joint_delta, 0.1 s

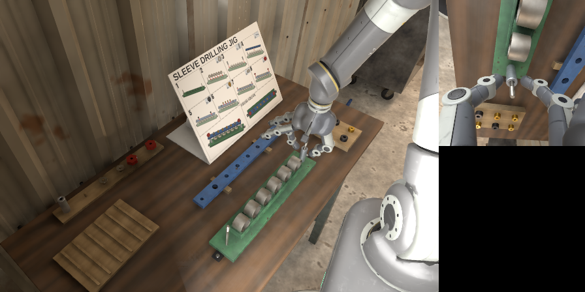R joints 66 27 15 129 -29 24 -37, 318 -349 72, 4 -9 -100, 100 -3 5, 29, tips 0 -27 176, 30 123 158, 0 25 178, -30 123 158. Torso joints 814. Base. Camera 217 410 816, 32 -62 -72, -88 -47 2

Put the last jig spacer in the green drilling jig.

R502497502500501503498499t500500500i500501499m500500500r500501499 B500500500
